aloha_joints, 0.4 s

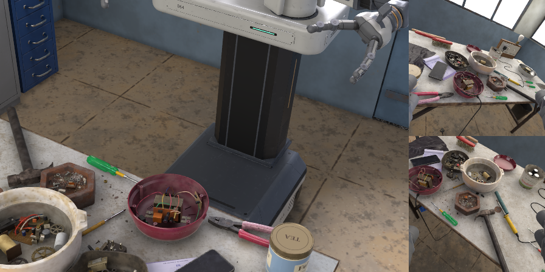R joints 11 114 55 29 -72 37, 646 -175 1154, 69 33 -64, 58 -78 23, 126, tips 0 -75 146, 12 74 147, -12 74 147. L joints 57 99 21 74 -87 33, 499 426 1129, 86 -44 -26, -34 -87 37, 126, tips 0 75 145, 12 -74 147, -12 -74 147. Torso joints 611. Camera 1684 701 1753, -72 -35 -60, -48 88 6
[0.989, 1.735, 0.021, 1.297, -1.513, 0.574, 1.00, 0.000, 0.075, 0.145, 0.012, -0.074, 0.147, -0.012, -0.074, 0.147, 0.200, 1.983, 0.055, 0.509, -1.260, 0.652, 1.00, 0.000, -0.075, 0.146, 0.012, 0.074, 0.147, -0.012, 0.074, 0.147, 0.611]

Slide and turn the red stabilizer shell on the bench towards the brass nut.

[0.958, 1.730, 0.028, 1.249, -1.501, 0.489, 0.87, 0.000, 0.063, 0.145, 0.012, -0.062, 0.147, -0.012, -0.062, 0.147, 0.185, 1.968, 0.062, 0.489, -1.264, 0.530, 0.87, 0.000, -0.063, 0.146, 0.012, 0.061, 0.147, -0.012, 0.061, 0.147, 0.611]
